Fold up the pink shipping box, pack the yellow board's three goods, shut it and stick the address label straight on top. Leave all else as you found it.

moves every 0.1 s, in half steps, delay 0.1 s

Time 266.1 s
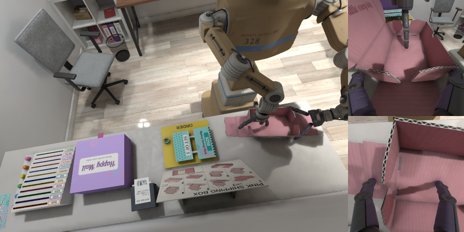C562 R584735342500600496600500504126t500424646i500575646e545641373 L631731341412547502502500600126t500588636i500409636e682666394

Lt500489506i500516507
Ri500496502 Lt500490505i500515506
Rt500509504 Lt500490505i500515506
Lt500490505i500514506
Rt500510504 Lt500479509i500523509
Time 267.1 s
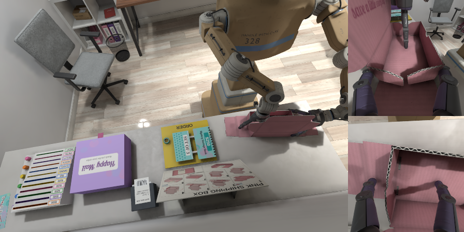C562 R584735342500600496600500504126t500425646i500574647e545641373 L631731341412547502503500600126t500573646i500426645e682666394

Ri500496501 Lt500480505i500527507
L490504503t500481506i500526507
L489504504500502500500t500481506i500525507
R499510505i500495502 Lt500481506
R499490505 L489504504i500524507
R499466505
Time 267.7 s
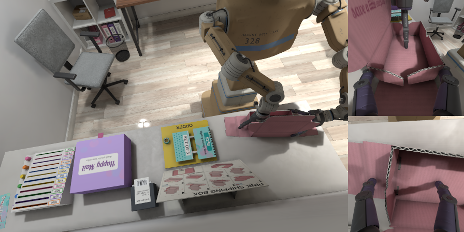C562 R585735342500600496600500504126t500428647i500572647e545640373 L631731341411546502503500600126t500574646i500426645e681666394

R498446504i500498501
R498436504t500496498i500502499
R498436504t500493498i500504499 L495504512500498500500
R495440503500500500500t500493498i500503499 L495506515502494499500
R473454502496498498500 L493508520502490499500
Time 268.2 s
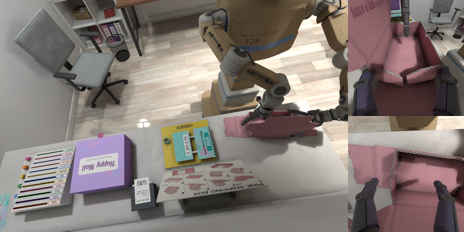C562 R584720342500600496600500504126t500426647i500574647e542631373 L630731341411546502502500600126t500572646i500424645e683666394

R447468500492494493500t500499499 L497506523500488500500
R431476500489492488500 L497506527502488499500t500484504
R428478500489492488500e396478500 L498506524501486497500
R431478500490492490500 L500504521499486498500
R436478500490492490500 L503504517500490500500
